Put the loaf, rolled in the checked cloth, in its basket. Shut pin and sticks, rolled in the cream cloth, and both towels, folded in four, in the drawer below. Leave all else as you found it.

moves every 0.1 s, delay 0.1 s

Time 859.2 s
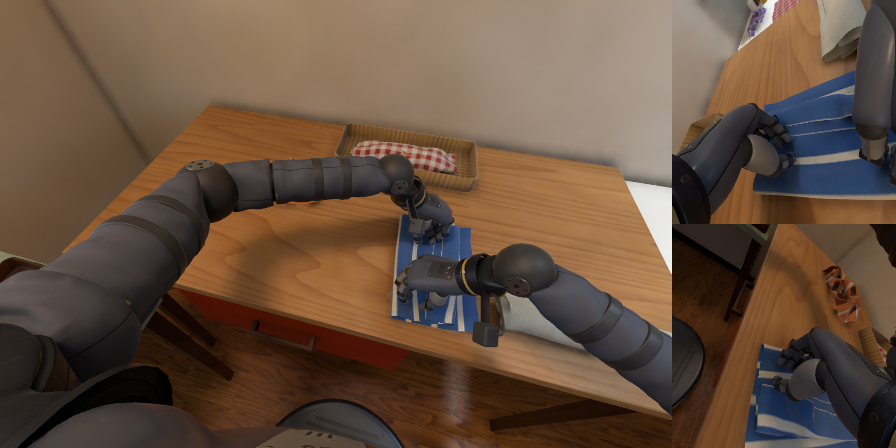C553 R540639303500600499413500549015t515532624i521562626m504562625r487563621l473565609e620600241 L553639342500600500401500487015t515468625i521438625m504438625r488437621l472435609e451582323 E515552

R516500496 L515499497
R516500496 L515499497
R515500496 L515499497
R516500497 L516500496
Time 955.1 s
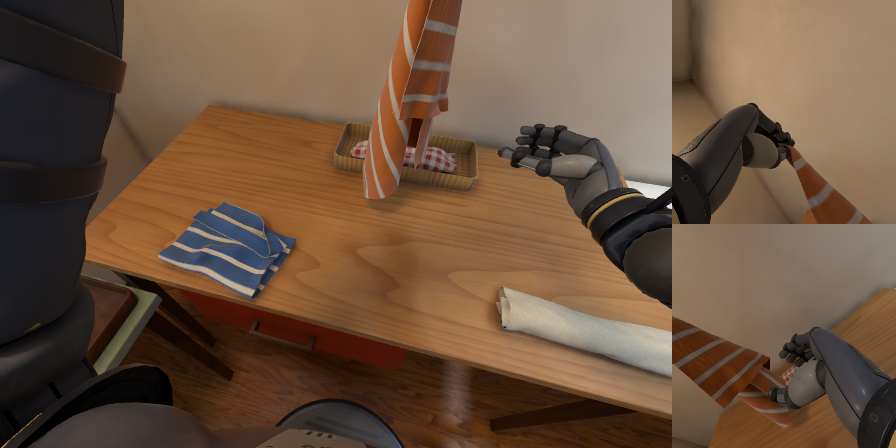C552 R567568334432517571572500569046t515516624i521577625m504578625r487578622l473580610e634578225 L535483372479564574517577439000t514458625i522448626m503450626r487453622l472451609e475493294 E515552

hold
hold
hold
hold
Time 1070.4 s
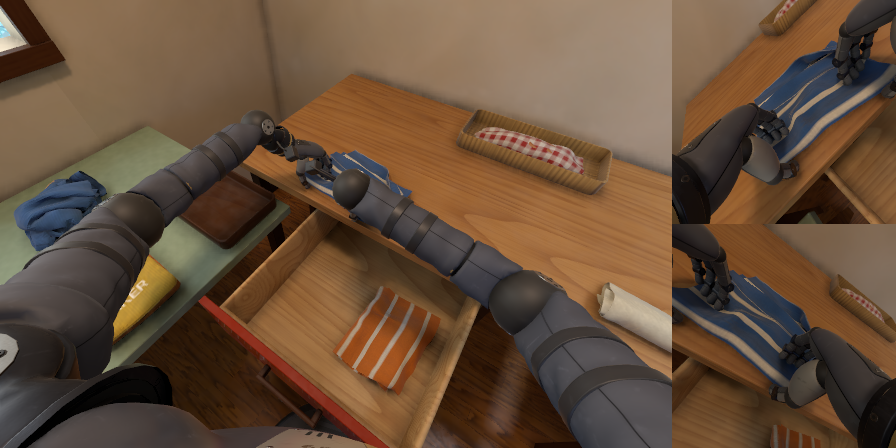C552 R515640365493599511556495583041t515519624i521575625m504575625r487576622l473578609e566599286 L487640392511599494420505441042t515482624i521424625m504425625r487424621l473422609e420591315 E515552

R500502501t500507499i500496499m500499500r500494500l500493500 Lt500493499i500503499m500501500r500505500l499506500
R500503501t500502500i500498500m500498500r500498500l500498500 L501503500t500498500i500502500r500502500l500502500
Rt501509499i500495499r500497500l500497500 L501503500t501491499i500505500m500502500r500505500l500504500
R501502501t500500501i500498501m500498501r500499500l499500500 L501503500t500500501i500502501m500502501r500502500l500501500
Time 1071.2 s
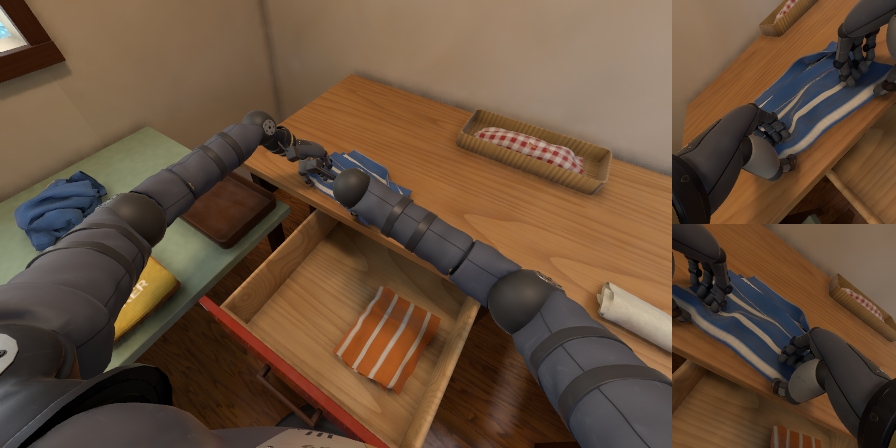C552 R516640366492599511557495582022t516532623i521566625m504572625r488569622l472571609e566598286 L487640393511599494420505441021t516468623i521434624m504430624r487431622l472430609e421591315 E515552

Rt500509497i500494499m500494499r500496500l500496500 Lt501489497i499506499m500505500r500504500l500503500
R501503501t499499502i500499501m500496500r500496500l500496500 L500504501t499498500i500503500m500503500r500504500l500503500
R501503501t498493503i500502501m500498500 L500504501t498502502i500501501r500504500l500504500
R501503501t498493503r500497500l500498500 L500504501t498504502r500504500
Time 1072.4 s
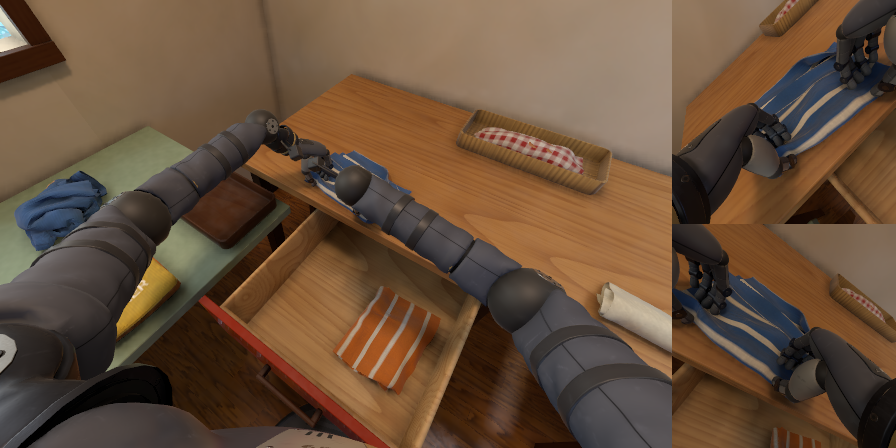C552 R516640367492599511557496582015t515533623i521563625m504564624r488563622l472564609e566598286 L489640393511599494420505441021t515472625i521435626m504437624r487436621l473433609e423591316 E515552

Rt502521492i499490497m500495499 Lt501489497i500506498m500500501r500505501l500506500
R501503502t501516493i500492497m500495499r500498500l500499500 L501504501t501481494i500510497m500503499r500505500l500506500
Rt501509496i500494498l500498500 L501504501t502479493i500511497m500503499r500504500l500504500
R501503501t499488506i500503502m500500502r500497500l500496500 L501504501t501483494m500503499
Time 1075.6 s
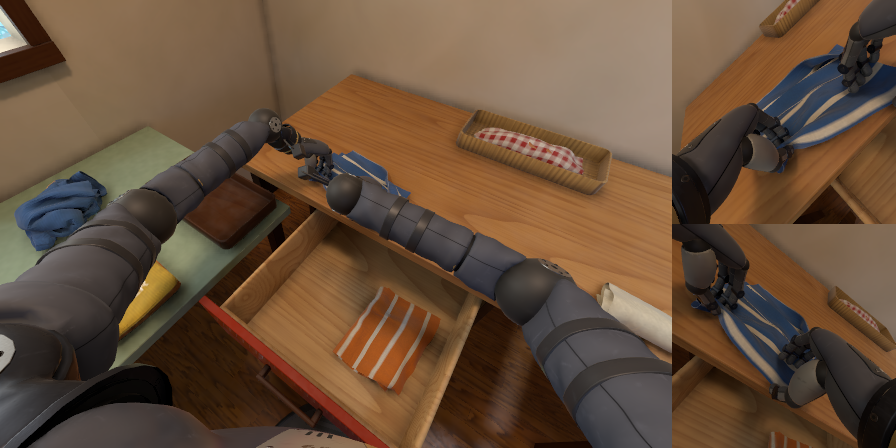C552 R514639365497599515552489585040t515520624i521574626m504575625r488575621l472576609e568595288 L490640394511599494420505441000t517457622i522442626m504444624r488449621l473446609e425590317 E515552

R500505502
R500503501
hold
hold
Rt501500500
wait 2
Rt501499501
Rt501501500i500498500r500495500l500495500
R501503502t501510499i500494499m500497500r500494500
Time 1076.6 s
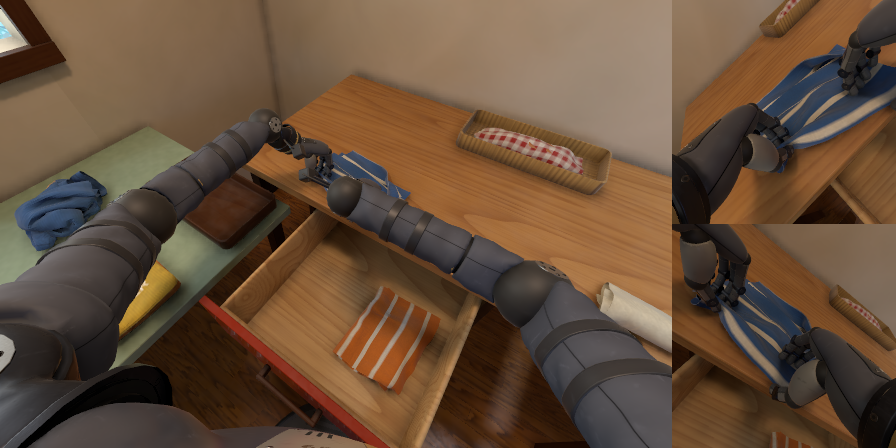C552 R514641365497599515552489585040t514520624i521574626m504575625r488575621l472576609e567595288 L490640394511599494420505441000t517457622i522442626m504444624r488449621l473446609e425590317 E515552

Rt502520496i500489498m500495499l500495500
R502502502t503526493i500488497m500493498
R503502503t503524494m500494499r500498500l500497500
R504502506t503526492i499493498m500494499r500497500l500497500
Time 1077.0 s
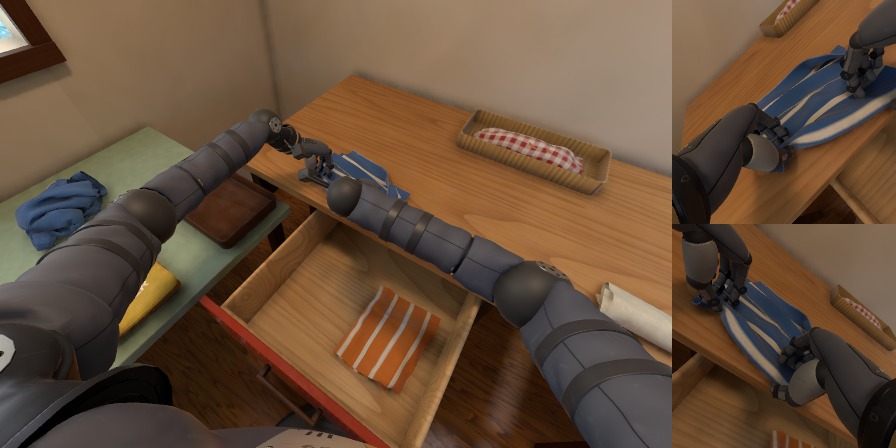C552 R513641365496599514552490585029t514523624i521564624m504571624r488569621l472571609e567595288 L490640395511599494420505441000t517457622i522442626m504444624r488449621l473446609e425590317 E515552

Rt503521495i500498500r500496500l500497500
R505502507t502516496i500502501m500498500l500497500
Rt503515497i500503502r500497500
Rt502513498i500503502m500500501l501498500
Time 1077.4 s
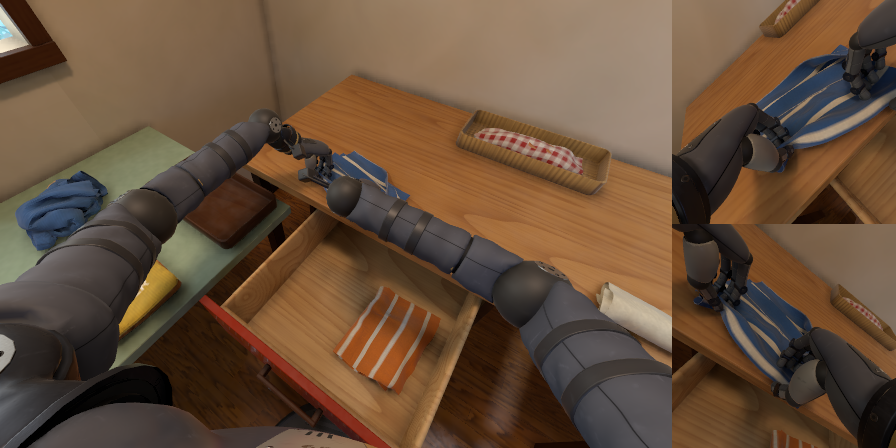C552 R513641365496599514552490585024t513523624i521559623m504566624r488565621l472567609e567595288 L490640395511599494420505441000t517457622i522442626m504444624r488449621l473446609e425590318 E515552

R505502506t502511498i500503501m500501501
R505503506t502510499r500499500l500498500
R505503506t502515498i501500500m500500501r500499500
Rt503521496i500496499m500498500
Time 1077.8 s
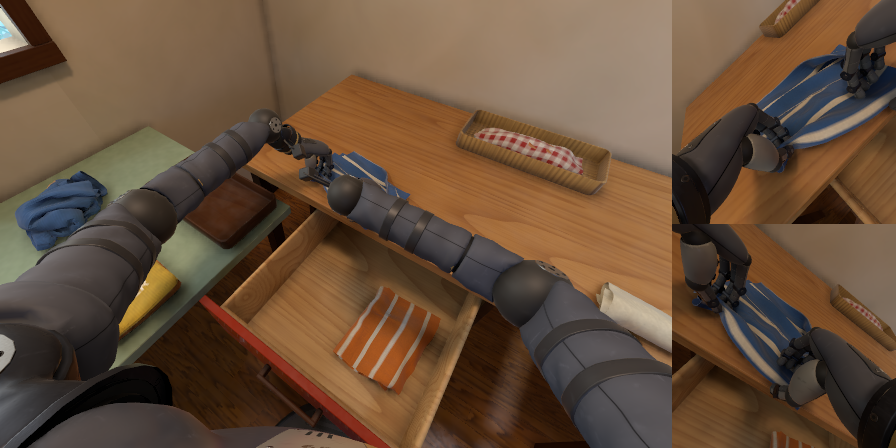C552 R514640366496599514552490585029t513520625i521563624m504566624r488563621l473565609e567595288 L490640395511599494420505441000t517457622i522442626m504444624r488449621l473446609e425590317 E515552

R505503505t503528493i500493498m500496499
R505503506t503525494i499495499m500497499r500499500
Rt504531492i500495499m500496499l500499500
R506502507t505535489i500494498m500496499r500499500
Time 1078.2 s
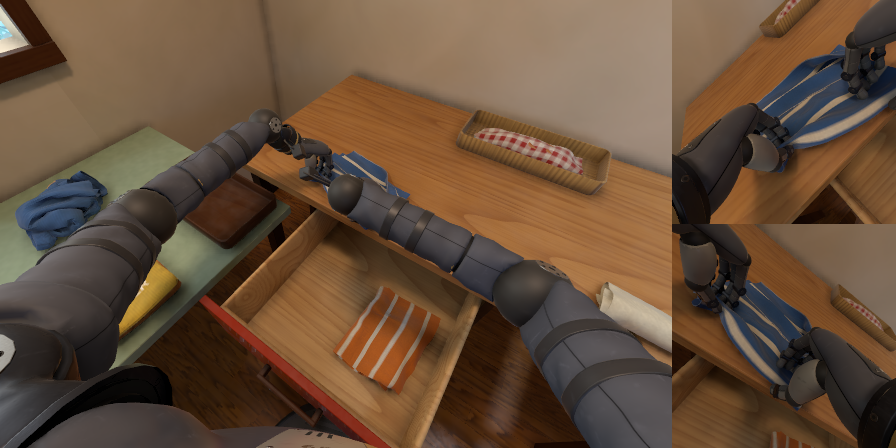C552 R514640366496599514551490585025t513520625i521557623m504564624r488562621l472564609e567595288 L490640395511599494420505441000t517457622i522442626m504444624r488449621l473446609e425590318 E515552

Rt505534490r500498500l500498500
R507502508t504531492i500499500r500498500l500498500
Rt505534489i500499500m500497499r500498500
R508502509t505534490r500498500l500498500
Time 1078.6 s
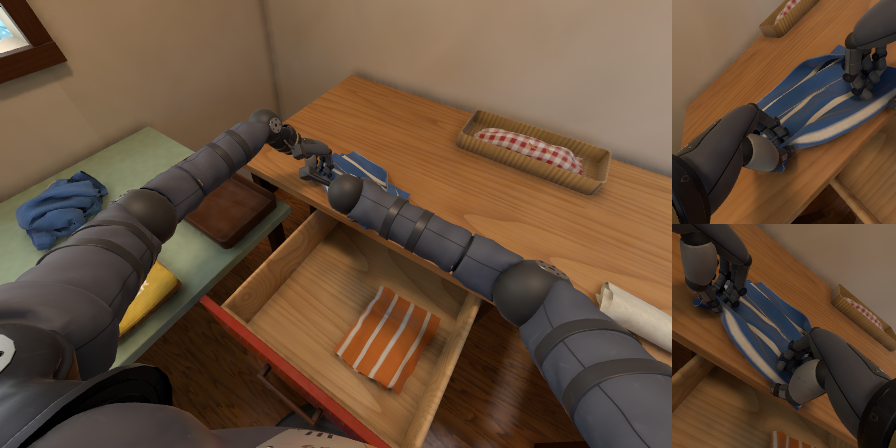C552 R514640366496599514551490585020t513521625i521552622m504560623r488560621l472562609e567595289 L490640395511599494420505441000t517457622i522442626m504444624r488449621l473446609e425590318 E515552

Rt504531491m500498500
R508502509t504529493i500501501m500500501r500498500
R508502510t505535490i500498500m500498500l501499500
R509502511t505540487i499496499m500497499l501499500
R509502511t506541486i499495498m500496499r500499500l500498500
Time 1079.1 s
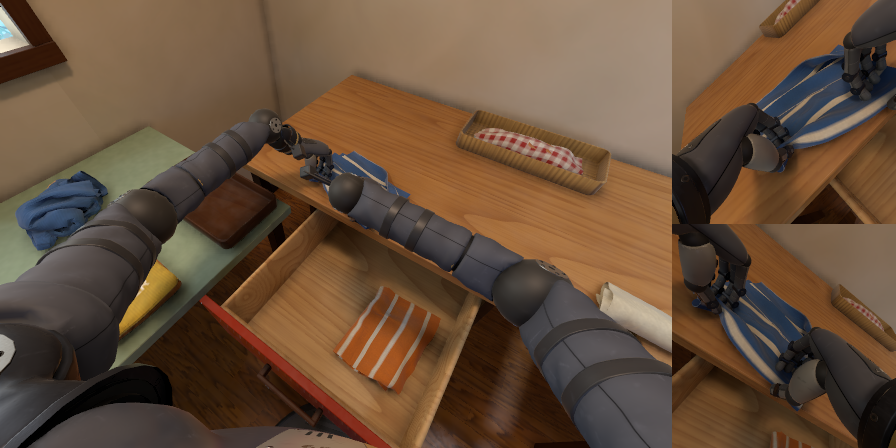C552 R514640367496599514551491585020t513520626i521552622m504558623r488557621l472560609e567595289 L490640395511599494420505441000t517457622i522442626m504444624r488449621l473446609e425590318 E515552

Rt506542487r500498500
R510501510t506542486
Rt506543486i500498500m500499500l500499500
Rm500499500r500498500l500498500
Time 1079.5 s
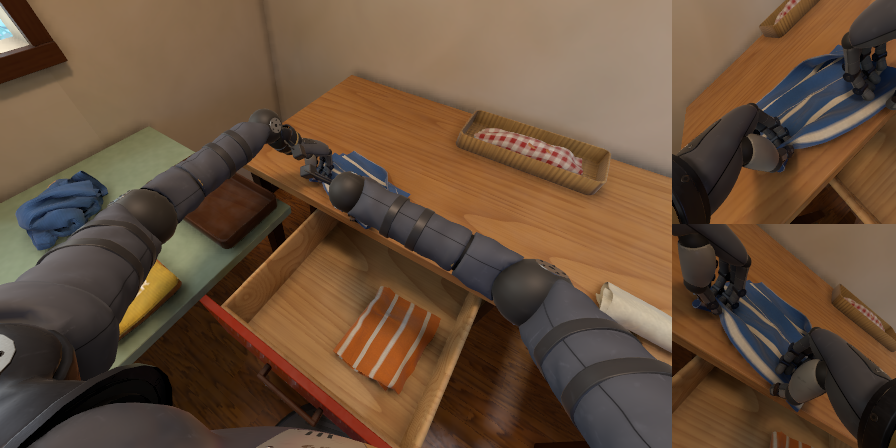C552 R514640367495599513551491585016t513520626i520547620m504554622r488555621l472558609e567595289 L490640395511599494420505441000t517457622i522442626m504444624r488449621l473446609e425590318 E515552

Rt505544486i500498500m500498500
Rr500498500l500498500
Rt505545485i500498499m500498500r500498500l500498500
Ri500497499m500498500r500498500l500498500
R509501509t505543486i500499500
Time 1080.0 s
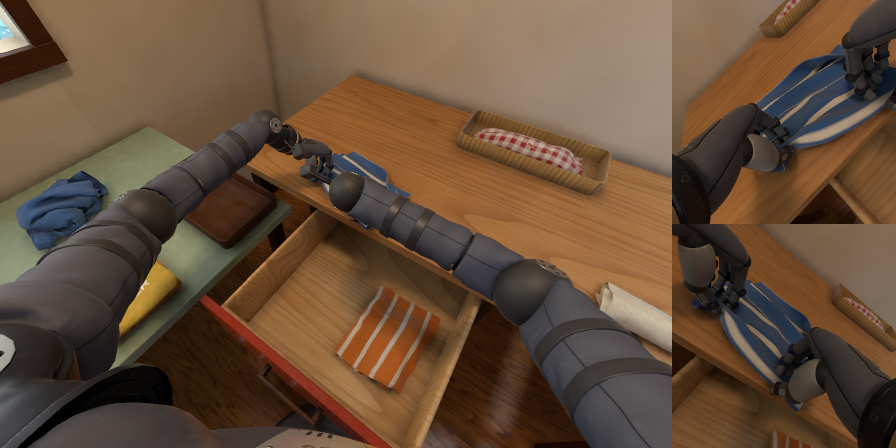C552 R514640367495599513551491585013t513521626i520545620m504552622r488553621l472555609e567595289 L490640395511599494420505441000t517457622i522442626m504444624r488449621l473446609e425590318 E515552

R506501505t504534491i501505502m500503501r500502500l500502500
R504498502t503517496i501515504m500510502r500509500l499508500
R504494502t502506498i501520504m500514502l500509500
R502491502t501499500i500514504m500508502r500508500l500507500
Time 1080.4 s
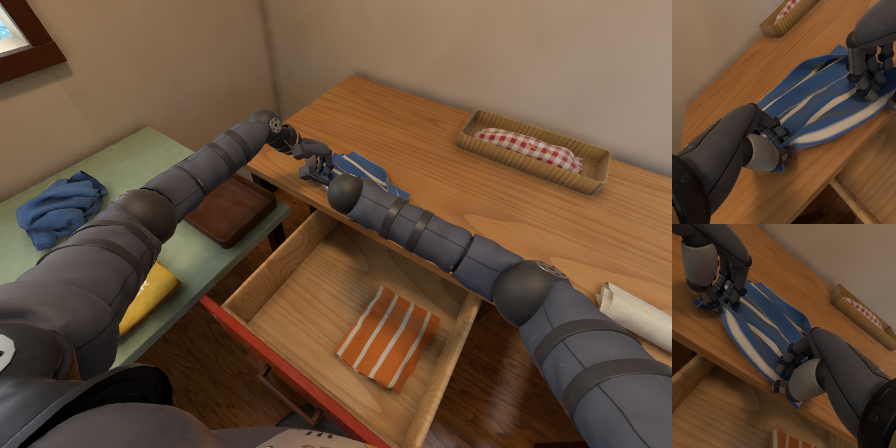C552 R514640366496599514552490585005t515532625i521550622m504555623r488556621l472557609e567595288 L490640394511599494420505441000t517457622i522442626m504444624r488449621l473446609e425590317 E515552

R500490501t500486501i500514502m500511501r500511500l499512500 Lr500501500
R500491501r500510500l500510500
Rl501508500
Rr500503500 Lm501506498
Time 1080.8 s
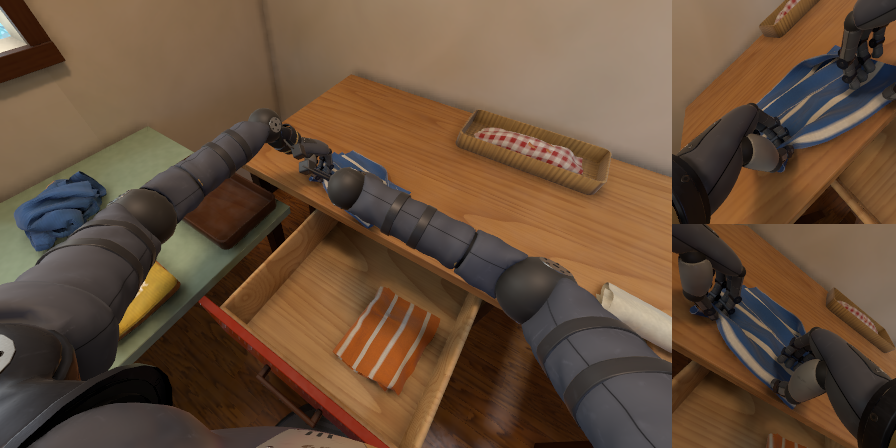C552 R514636366497599515552489585029t515525624i521569626m504569625r488569621l471571609e568594289 L490640394511599494420505441000t517457622i522442626m504444624r488449621l473446609e425590317 E515552

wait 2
Li498517493r500502499
R500500501
R500501501
R499501501
hold
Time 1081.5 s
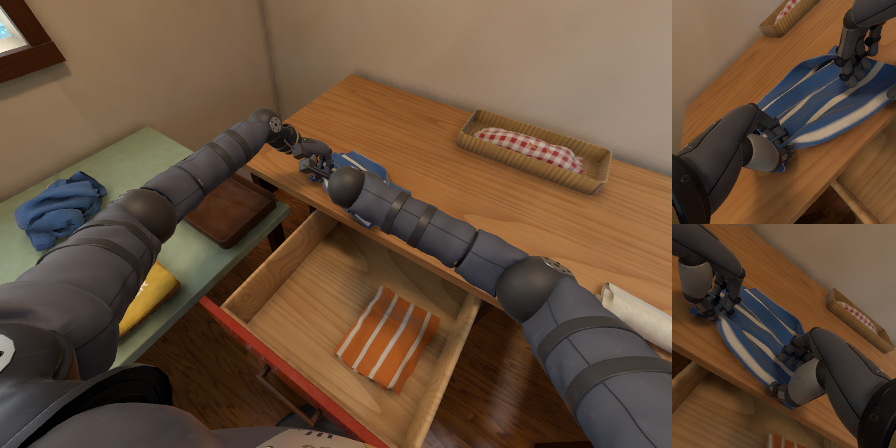C552 R514636366497599515552489585034t515522624i521571626m504571625r488572622l472574609e568594288 L490640394511599494420505441000t517457622i520442626m505444625r487449620l473446609e425590317 E515552

hold
hold
R501501503498500500500t500499500i500501499m500501500r500501500l500501500e500495503
R501501506496500501500t500497500i500503499m500503500r500503500l500503500e499490506
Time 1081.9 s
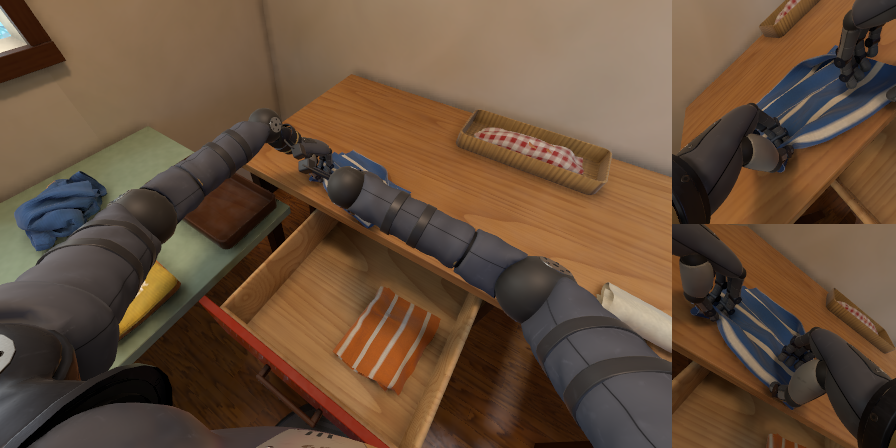C552 R514636366497599515552489585034t515522624i521571626m504571625r488572622l472574609e567594288 L490640394511599494420505441000t517457622i520442626m505444625r487449620l473446609e425590317 E515552

R502502508495499502500i500503500l500503500e499489506
R502503507494499502500e498490505
R501505504e498493504
R500507501e499495504
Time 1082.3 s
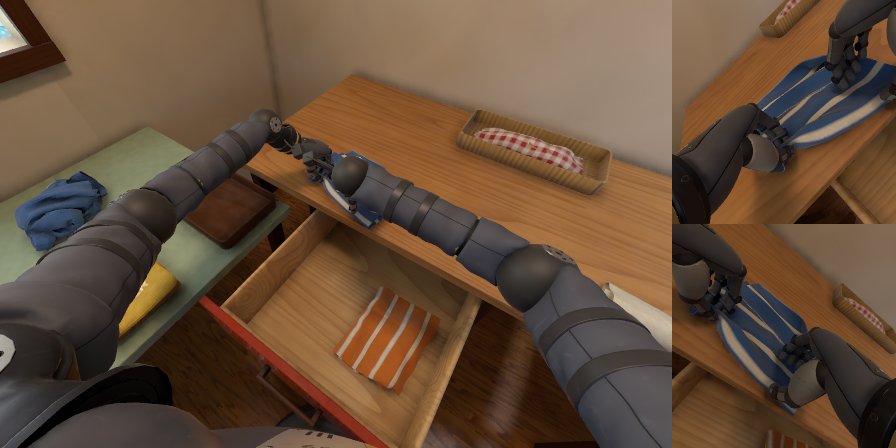C552 R515637369494600507551497586039t515520624i521574625m504574625r488575622l472576609e567590291 L490640394511599494420505441000t517457622i520442626m505445625r487450620l473446609e425590317 E515552

R500508501499500500500e500497502
R501506501e501496502
hold
hold
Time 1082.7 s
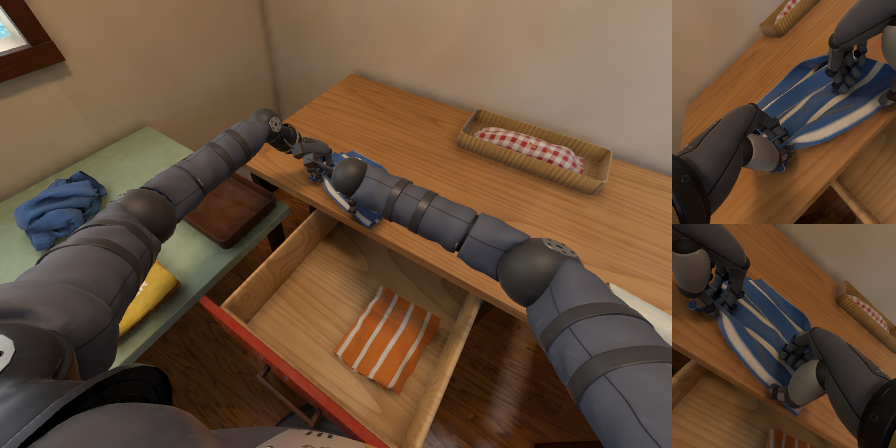C552 R515639368494600506551498586040t515520624i521574625m504574625r488575622l472577609e567588292 L490640394511599494420505441000t517457622i520442626m505445625r487450620l473446609e425590317 E515552

hold
R500502501
R500503501
R499504501
R499504500
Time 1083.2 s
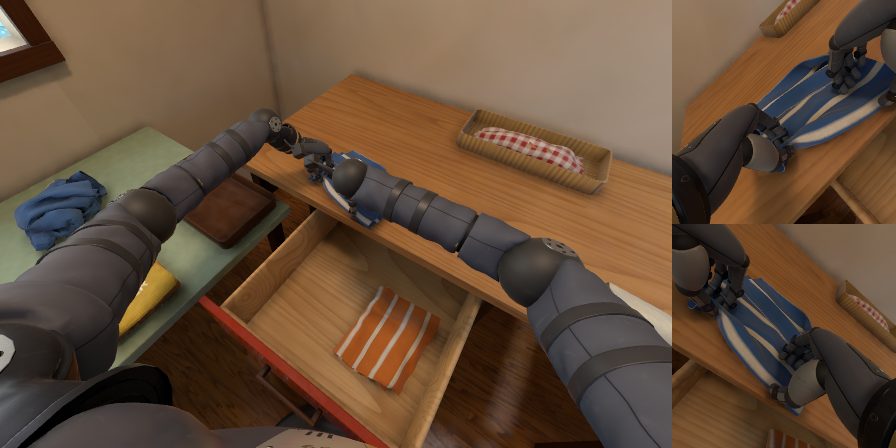C552 R515640369494600506551498586039t515520624i521574625m504574625r488575622l472577609e567588292 L490640394511599494420505441000t517457622i520442626m505444625r487450620l473446609e425590317 E515552

R499504500
hold
Lm500506497
Rm500501501
Rt500504500i500497500m500500501r500494500l500495500
R500504500t501513498i500493499m500497500
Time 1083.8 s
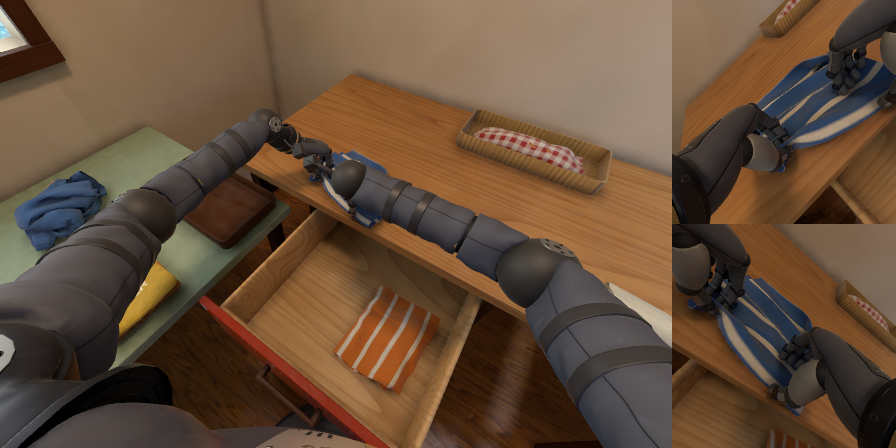C552 R515640369495600507551497586039t515520624i521574625m504574625r488574622l472576609e566588292 L490640394511599494420505441000t517457622i520442626m504444624r487450620l473446609e425590317 E515552

Rt501522495i500489498m500495499
Rt501519495i500490498m500494499r500497500l500497500
Ri500493498m500493499r500497500l500496500
Rt499503500i500497500m500495500r500496500l500495500
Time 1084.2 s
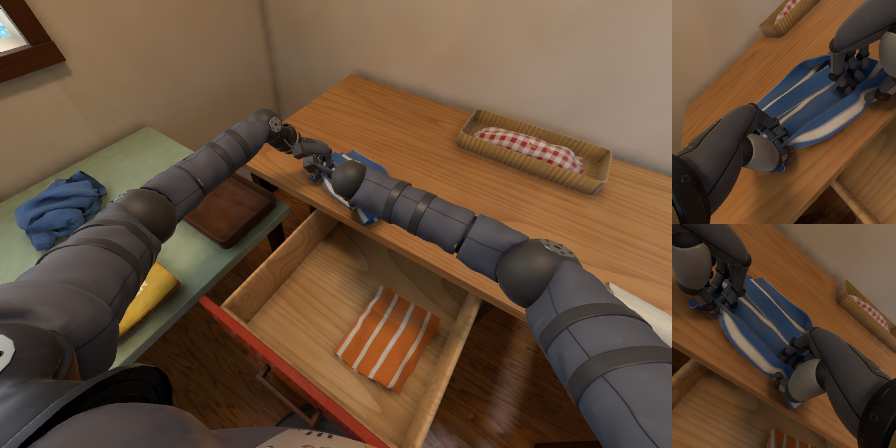C552 R515640369495600507551497586013t517538620i521563624m504570624r488568622l472571609e567588292 L490640394511599494420505441000t517457622i520442626m504444624r487450620l473446609e425590317 E515552

R500504501t499497502i500500501
Rt498494503i500502501m500498501r500497500l500497500
Rt499495502i500501501r500497500l500497500
Rt499496501r500497500l500497500
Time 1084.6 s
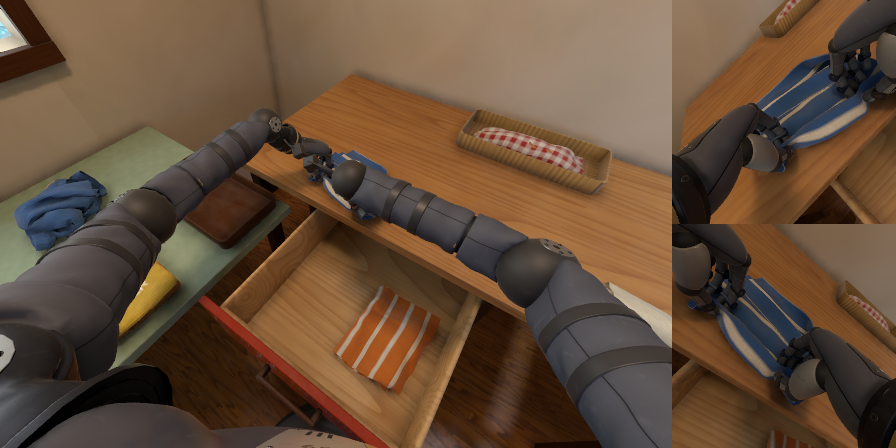C552 R515640369495600507551497586013t516536622i521563624m504567624r488564622l472566609e566588292 L490640394511599494420505441000t517457622i520442626m504444624r487450620l473446609e425590317 E515552

Rt499500500i500499500m500498501r500497500
Rt499500501
R500504499t500506499i500497499m500496500l500499500
Rt501514495i500493498m500494499
Rt502520492i499489497m501492498r500499500l500498500
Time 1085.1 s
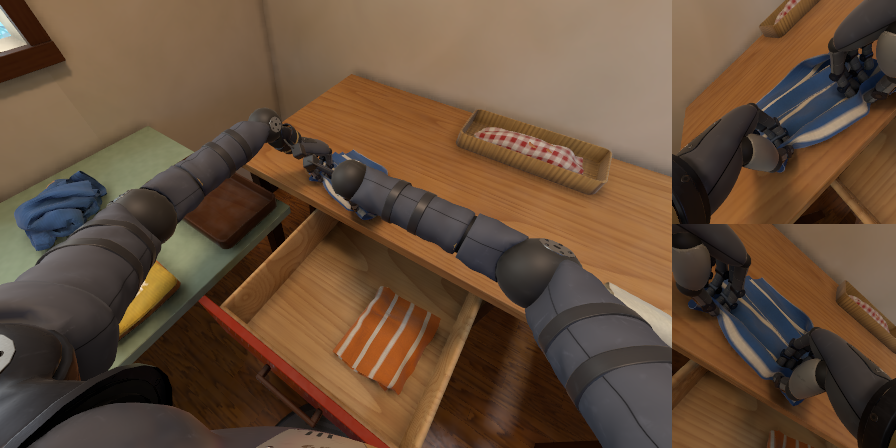C552 R515640369495600507551497586010t516538622i521560624m504565624r488561622l472563609e566588292 L490640394511599494420505441000t517457622i520442626m504445624r487450620l473446609e425590317 E515552

R500503500i499490497m501493498r500498500
R500503500t501513494m500495499l500498500
Rt501514494i500489496m500495499r500498500l500498500
R500504500m500495499r500498500
Ri500488496m500495499r500498500l501498500
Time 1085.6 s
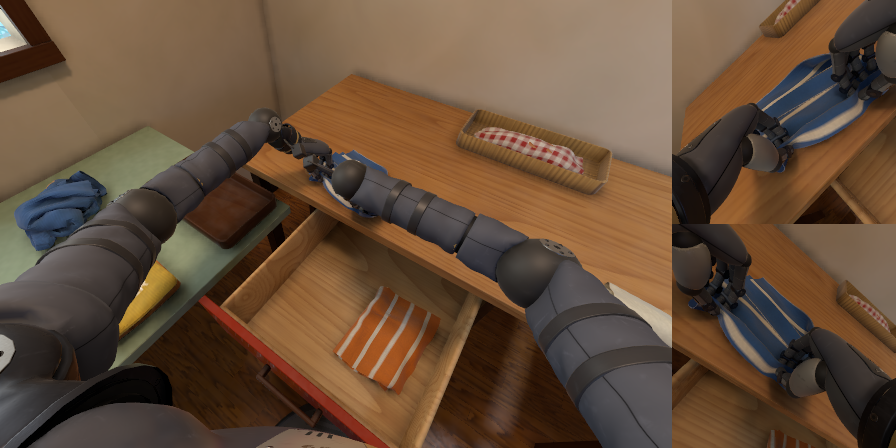C552 R515640369494600507551497586000t517545620i521559624m504560624r488558622l472560609e566588292 L490640394511599494420505441000t517457622i520442626m504445624r487450620l473446609e425590317 E515552

Rt501514494m500494499r500498500
Rt501515493r500498500l500498500
Ri499487495m500494498r500498500
Rt501516493m500494498r500498500
Rl500499500
Ri499486495
Rm501493498r500498499
R501502500 L499503500
R501498500t501517492l500499500e502495502 L499499501
R501492501i499485495e504488504 L499492501
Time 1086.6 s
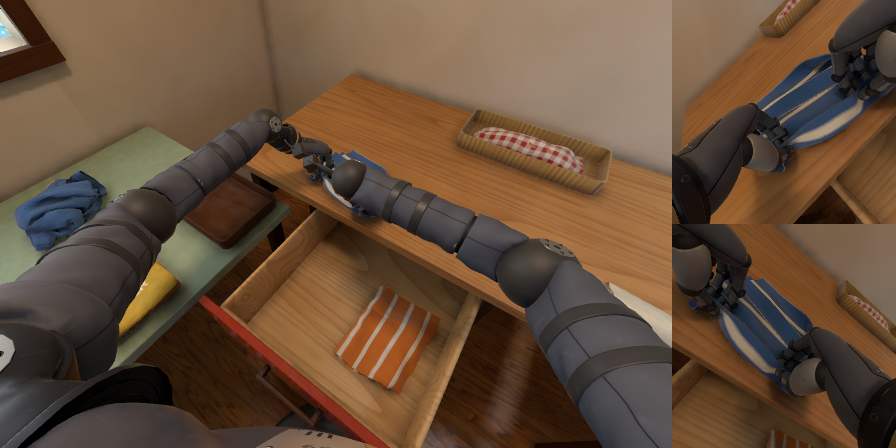C552 R515640369494600507551497586000t517545621i521559625m504559624r487555621l472557609e567588292 L490640394511599494420505441000t517457622i520442626m504445624r487450620l473446609e425590317 E515552

R501485502r500499500e505485505 L500484502
R501479501m500493498e505486505 L501478501
R501476501t502518491i499484494r500498500l500499500 L501476500
R502475501500499501500t502519491m500493497 L501476500500499500500
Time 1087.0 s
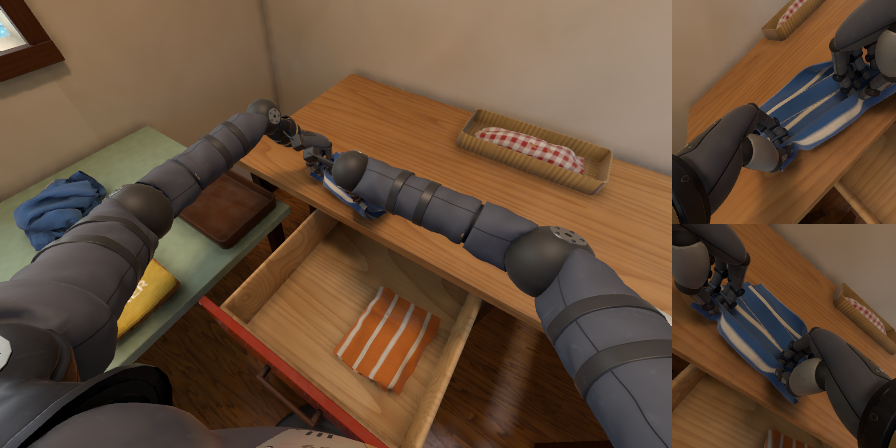C553 R515634369494600506551498586000t517545621i521558625m504557625r487554621l472556609e568583293 L490634394511599493420505441000t517457622i520442626m504444624r488450620l473446609e424588317 E515552

R504475502501498501500l500499500 L502476499500498500500
R506477501501497501500l500499500 L503477498500498501500
R508476500500497501500 L504476497500498501500
R508476500500497501500r500499500 L505477496
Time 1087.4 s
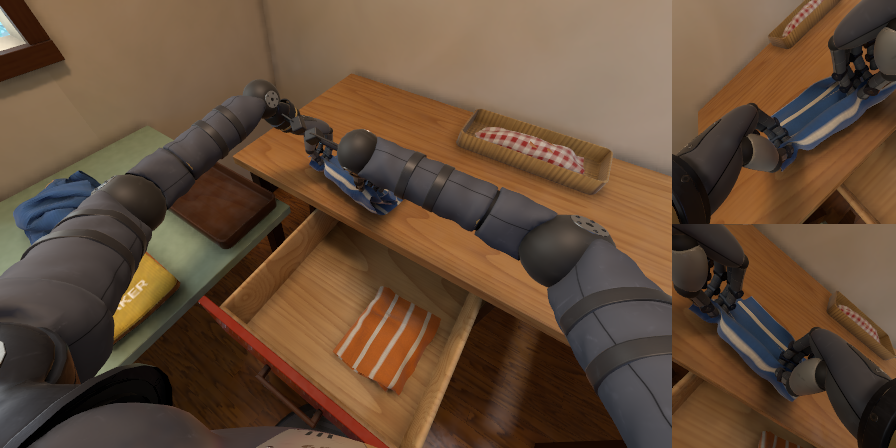C553 R516624369493600507549497587000t517545622i521558626m504557625r487553621l472555609e572578294 L491624394510599494421504439000t517457622i520442626m504444624r488450620l473446609e422584319 E515552

R509477500500497501500 L505477496499498500500
R508477499500497501500e513487500 L505477496
R508477498500497501500 L505477496500498501500
R508477497500497501500 L505477496500498501500
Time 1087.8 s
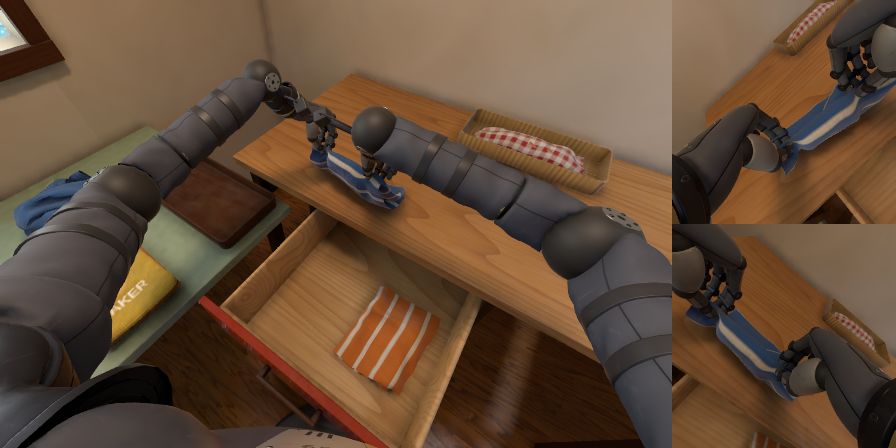C553 R520614369491599507545498589000t517545622i521559626m504557624r487552621l472554609e577574294 L493614392510599493422503437000t517457622i520442626m504444624r488450620l473446609e422581320 E515552

R507477497500498502500 L505477495500498501500
R506476497500497502500 L504477495500498501500
R506476496500497501500 L503477494499498501500
R506477496500497501500 L503477494499497501500
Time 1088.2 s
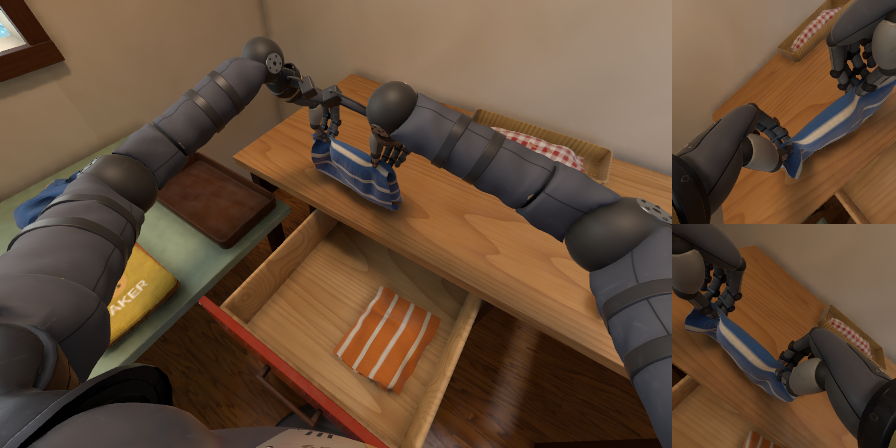C552 R523604368489599506542499591000t517545622i521559626m504556624r487552621l472554609e582570294 L495604391509599494424502435000t517457622i520442626m504444624r488450620l473446609e421577321 E515552

R506477496500497501500 L503476493500497501500e498487503
R506477496500497501500 L502477492500498502500e498486503
R505478496500497502500i499483494 L502478492500498502500
R505482497499497501500 L502482493
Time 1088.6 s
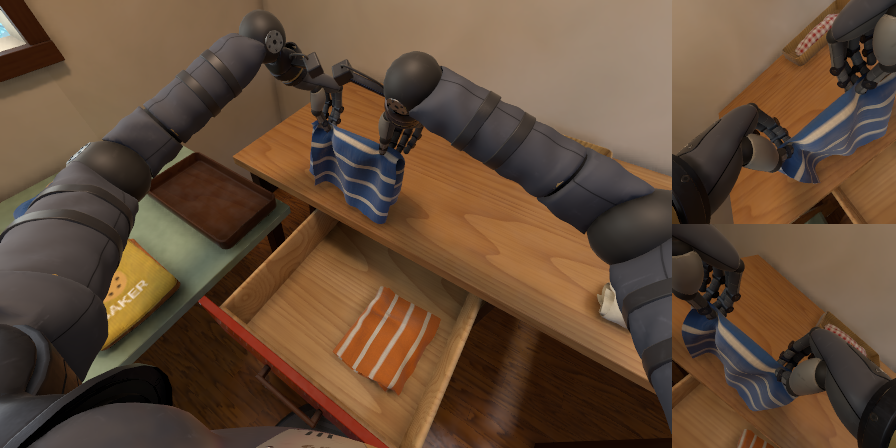C553 R525594367487599506538499593000t517545622i521559626m504556624r487552621l472554609e585566293 L496595388507600493427501432000t517457622i520442626m504445624r488450620l473446609e421572322 E515552

R504487498500498501500t502520491 L501487495499499500500
R502493499l500499500 L501492497499499500500
R501497499m501493497 L500496498
Rt502521490r500499500 L500499499
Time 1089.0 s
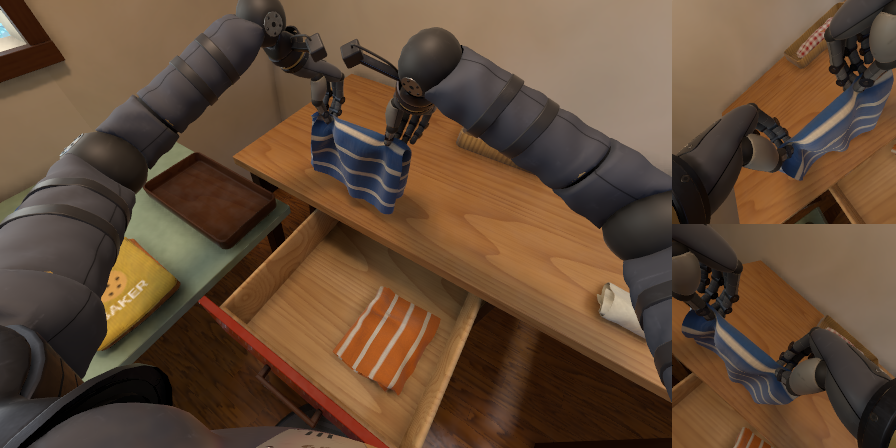C552 R526589366485599505535500594000t517545622i521558626m504556624r487552621l472554609e587564293 L496589386506600493428499430000t517457622i520442626m504445624r488450620l473446609e421569323 E515552

Ri499482493
hold
hold
hold
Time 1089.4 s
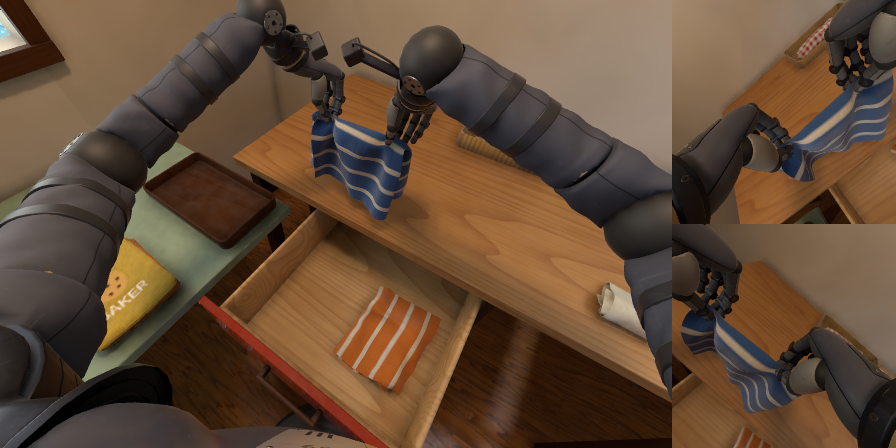C552 R527588366485599505535500594000t516545622i520559626m505556624r487551621l472553609e588564292 L497588385506600493428499430000t517457622i520442626m504445624r488450620l473446609e421569323 E515552

hold
R500499499
hold
hold
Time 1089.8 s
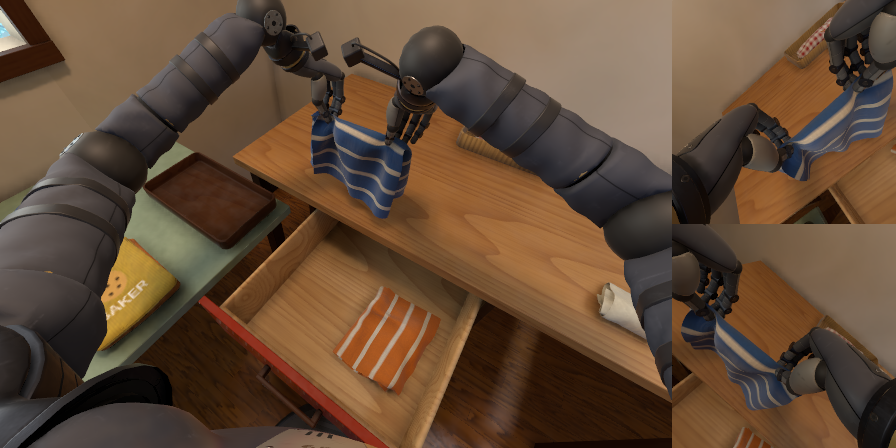C553 R527588365485599505535500594000t516545622i519559626m505556624r487551621l472553609e588564292 L497589385506600493428499430000t517457622i520442626m504445624r488450620l473446609e421569323 E515552

hold
hold
hold
hold
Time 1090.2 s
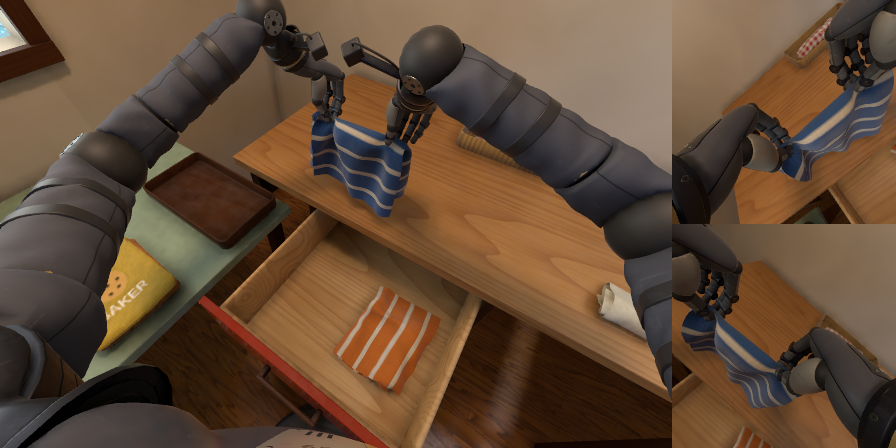C553 R527588365485599505535500594000t516545622i519559626m505556624r487551621l472553609e588564292 L497589385506600493428499430000t517457622i520442626m504445624r488450620l473446609e421569323 E515552

hold
hold
hold
hold
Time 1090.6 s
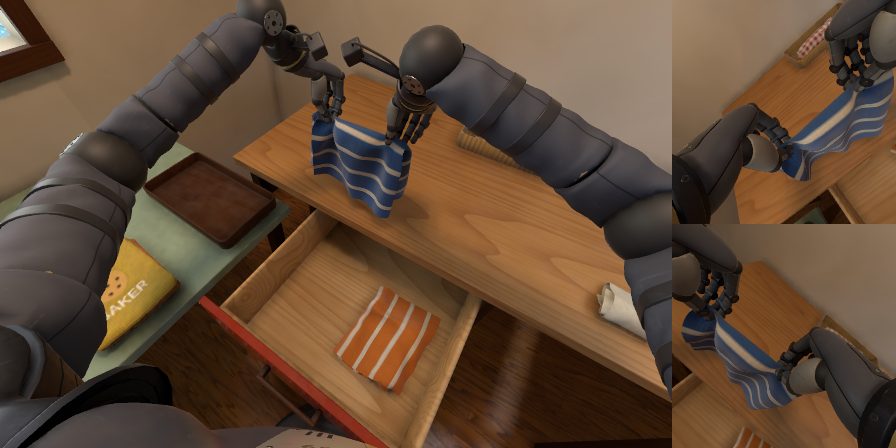C552 R527588365485599505535500594000t516545622i519559626m505556624r487551621l472553609e588564292 L497589385506600493428499430000t517457622i520442626m504445624r488450620l473446609e421569323 E515552

hold
hold
hold
hold
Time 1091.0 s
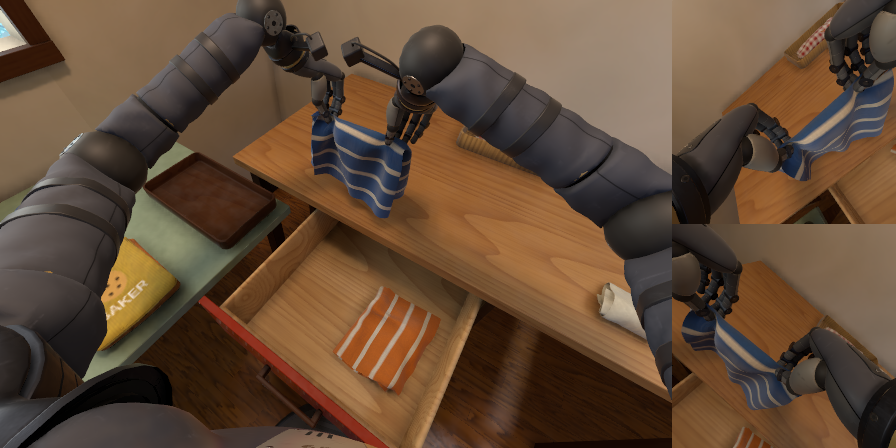C553 R527588365485599505535500594000t516545622i519559626m505556624r487551621l472553609e588564292 L497589385506600493428499430000t517457622i520442626m504445624r488450620l473446609e421569323 E515552

R499499499500498500500e503496499 L497499497500498500500
R497499497501496500500 L494498492500496501500
R495498495502493499500 L490498487499494501500
R493498494503491499500 L487498483498492500500
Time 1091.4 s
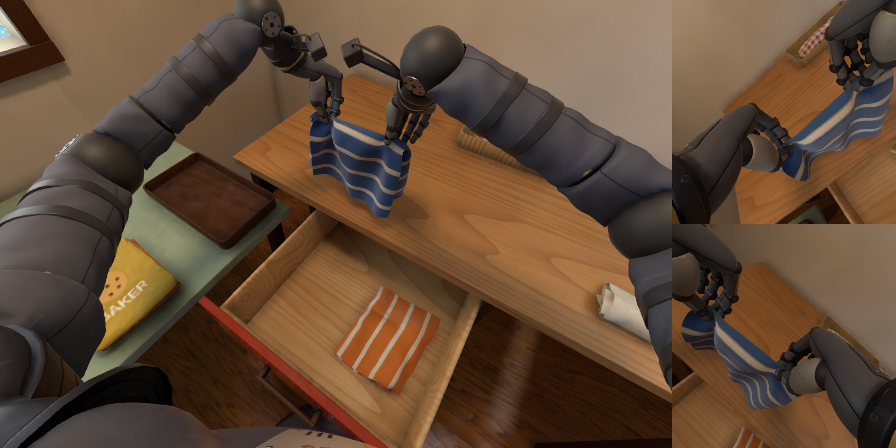C553 R526588365485599506532500595000t516545622i519559626m505556624r487551621l472553609e588563292 L495588384506600493430499428000t517457622i520442626m504445624r488450620l473446609e419569322 E515552

R492498493504490499500 L485497481498490500500
R491499493504489500500 L485497480498489500500
R491499493504489500500 L485499479498489501500
R491499494504489499500 L486499479498489501500
